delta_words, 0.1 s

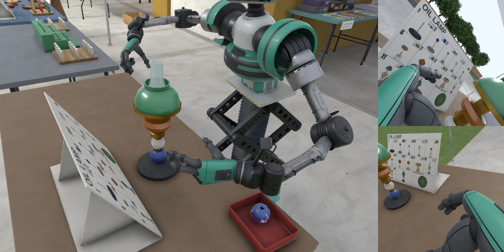R -187 417 1067, 50 72 -48, -69 0 -72, 75, tips 15 1 125, 24 92 126, 6 91 125, -10 40 66, -22 39 60. L 23 439 564, -61 1 80, 80 0 61, 96, tips 15 12 123, 24 -106 124, 6 -107 126, -10 -40 66, -22 -39 59. Base. Camera 618, 3 55 84, 100 -5 0

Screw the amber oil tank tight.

done
